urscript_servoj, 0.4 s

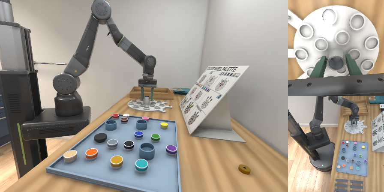R joints 2 33 92 0 54 112, 516 -86 49, 0 -1 -100, -91 42 0, 47. Torso joints 355. Camera 228 -847 249, 32 92 -22, 95 -32 5
servoj([0.0423, 0.5779, 1.6122, -0.0069, 0.9478, 1.9610])
rq_move(147)
set_torso([0.355])

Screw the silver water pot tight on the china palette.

servoj([0.0435, 0.5755, 1.6125, -0.0030, 0.9491, 1.1915])
